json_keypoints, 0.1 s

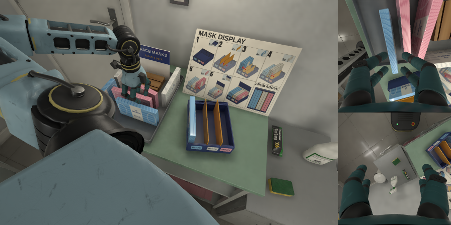R 440 -165 406, 0 0 -100, 0 100 0, 112, tips 19 -66 131, 19 66 131, -19 66 131, -19 -66 131. L 268 463 161, 0 0 -100, 94 35 0, 28, tips 19 22 131, 19 -22 131, -19 -22 131, -19 22 131. Base. Head 51 54. Camera 97 58 639, 36 45 -81, 78 -62 0
{"right": {"points": [439.9, -164.6, 525.8, 440.0, -230.4, 405.8, 439.9, -98.7, 405.8], "thumb": [18.6, -65.9, 131.1], "index": [18.6, 65.7, 131.2], "middle": [-18.6, 65.7, 131.2], "ring": [-18.6, -65.7, 131.2]}, "left": {"points": [267.3, 463.9, 280.8, 290.0, 471.8, 160.9, 245.1, 455.2, 160.8], "thumb": [18.6, 22.3, 131.1], "index": [18.6, -21.8, 131.3], "middle": [-18.6, -22.1, 131.1], "ring": [-18.6, 21.5, 130.7]}, "base": [0.0, 0.0, 0.000], "head": [0.898, 0.951]}

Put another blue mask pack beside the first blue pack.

{"right": {"points": [440.0, -164.6, 525.8, 440.0, -230.4, 405.8, 440.0, -98.7, 405.8]}, "left": {"points": [247.8, 486.0, 265.2, 268.2, 497.8, 145.1, 226.2, 474.5, 145.3], "index": [18.6, -21.9, 131.3], "middle": [-18.6, -21.8, 131.1], "ring": [-18.6, 21.6, 130.7]}, "base": [-0.2, 0.0, 0.000]}
